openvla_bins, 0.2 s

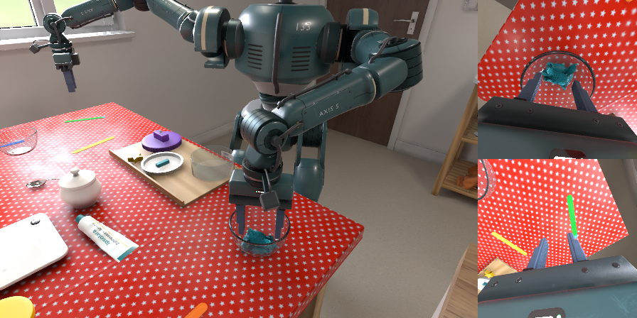R -603 -261 1053, -1 87 49, -36 -46 81, 38. L 41 137 572, 0 87 49, -99 -8 14, 60. Base. Camera 1196, 0 -87 -50

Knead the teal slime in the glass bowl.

128 128 128 128 128 128 89 128 135 132 128 138 134 167 128 128 128
